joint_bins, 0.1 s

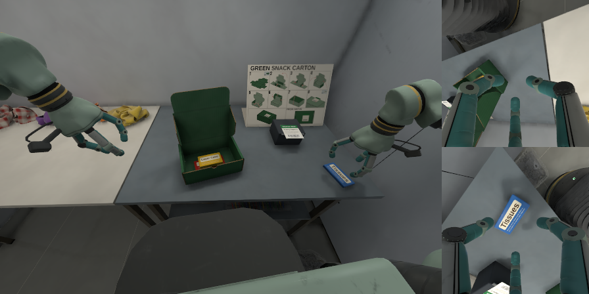R joints 106 87 -100 109 -127 117 63, 360 -505 891, 0 0 -100, -16 99 0, 83, tips 0 -50 146, 43 25 147, -43 25 146. L joints 93 57 -66 113 -116 122 113, 436 245 1001, 7 -25 -97, -8 96 -25, 44, tips 0 29 146, 27 -15 147, -26 -15 146. Torso joints 268. Base. Head -8 46. Camera 104 -12 1304, 68 -10 -72, -14 -99 0

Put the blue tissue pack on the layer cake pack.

121 128 126 129 131 116 136 149 128 128 128 128 128 128 128 128 128 128 128 128 128 128 128 128 79 128 128 128 128 128 128 128 128 128 128 128 128 128 128 128
